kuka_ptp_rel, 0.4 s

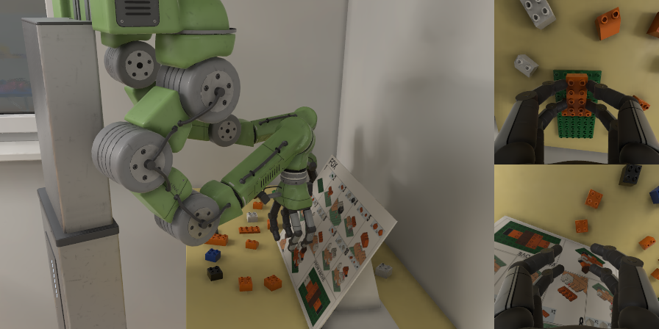R joints -12 -54 78 91 114 155 35, 335 -145 129, 0 0 -100, 0 100 0, 42, tips 18 -29 147, 18 29 147, -18 29 147, -18 -29 147. L joints 2 27 36 31 39 -114 22, 631 210 55, 0 -2 -100, -97 24 0, 25, tips 18 20 145, 18 -21 146, -18 -20 146, -18 20 146. Torso joints 682. Base. Camera -244 -938 654, 47 82 -33, 87 -50 1

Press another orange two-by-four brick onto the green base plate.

R: PTP_REL {A1 0.01, A2 0.05, A3 0.01, A4 -0.07, A5 0.00, A6 0.00, A7 -0.01}
R: GRIP(42.1)
L: PTP_REL {A1 0.09, A2 0.00, A3 -0.59, A4 0.06, A5 -0.40, A6 0.76, A7 -0.50}
L: GRIP(10.4)
